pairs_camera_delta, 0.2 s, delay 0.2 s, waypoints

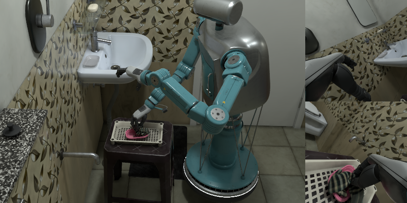R -85 148 1957, -19 86 48, -85 11 -52, 0, tips 13 36 125, 22 49 125, 5 49 126. L -108 -94 1629, -34 41 85, 77 63 0, 91, tips 15 6 124, 21 -100 126, 4 -100 126. Base. Camera 1849, 1 -82 -58

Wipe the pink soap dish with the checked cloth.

R: position x=+0 y=-97 z=-19 rotation rx=-0.3 ry=-0.2 rz=+0.3 grip=+1 thumb thumb_x=+4 thumb_y=+28 thumb_z=-12 index index_x=-3 index_y=-17 index_z=-8 middle middle_x=-1 middle_y=-9 middle_z=-5 | L: position x=-1 y=+1 z=+0 grip=-1 thumb thumb_x=+0 thumb_y=-1 thumb_z=+0 index index_x=+0 index_y=+1 index_z=+0 middle middle_x=+0 middle_y=+0 middle_z=+0 | base forward=+0 left=+0 turn_left=+0.0
